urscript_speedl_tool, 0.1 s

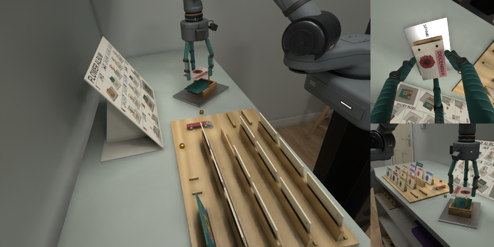R 15 362 859, 0 100 0, 97 0 -23, 87. Camera 461, -5 58 82, 100 9 0

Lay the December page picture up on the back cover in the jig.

speedl(in_tool([-0.011, -0.009, 0.020, -0.05, -0.04, -0.05]), a=5)
rq_move(103)
